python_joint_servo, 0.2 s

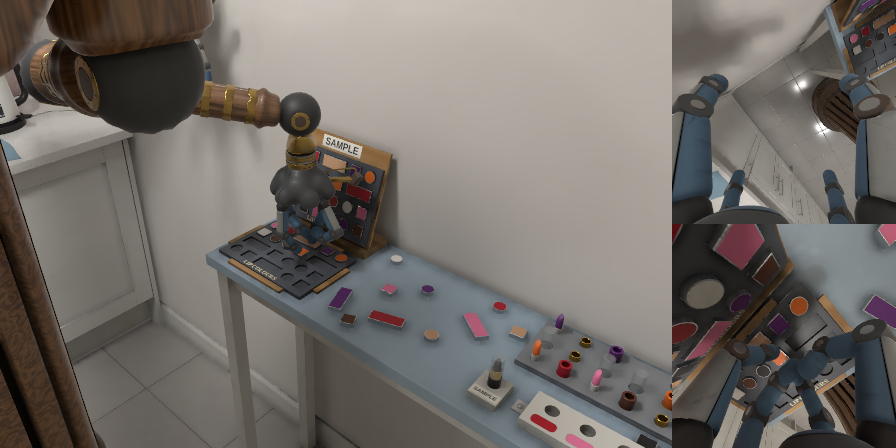R joints -69 79 112 121 111 78 -42, 533 -159 45, 0 -1 -100, -97 24 -1, 25, tips 0 -22 178, 34 0 132, 0 22 179, 17 0 149. L joints 54 100 -87 110 -80 90 -34, 642 258 328, 0 0 -100, 0 -100 0, 195, tips 0 110 179, 110 0 179, 0 -110 179, -110 0 179. Torso joints 415. Base. Camera -353 -693 709, 76 39 -52, 46 -89 0
right.servo_j([-1.206, 1.371, 1.946, 2.108, 1.945, 1.353, -0.734])
right.gripper.move(0.025)
right.move_thumb(0.000, -0.022, 0.178)
right.move_index(0.034, 0.000, 0.132)
right.move_middle(0.000, 0.022, 0.179)
right.move_ring(0.017, 0.000, 0.149)
left.servo_j([0.945, 1.738, -1.517, 1.917, -1.397, 1.564, -0.594])
left.gripper.move(0.195)
left.move_thumb(0.000, 0.110, 0.179)
left.move_index(0.110, 0.000, 0.179)
left.move_middle(0.000, -0.110, 0.179)
left.move_ring(-0.110, 0.000, 0.179)
torso.move(0.415)
base.move(0.000, 0.000, 0.000)

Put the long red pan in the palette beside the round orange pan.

right.servo_j([-1.178, 1.366, 1.929, 2.163, 1.948, 1.394, -0.841])
right.gripper.move(0.024)
right.move_thumb(0.000, -0.022, 0.179)
right.move_index(0.035, 0.000, 0.132)
left.servo_j([0.944, 1.737, -1.517, 1.917, -1.398, 1.564, -0.594])
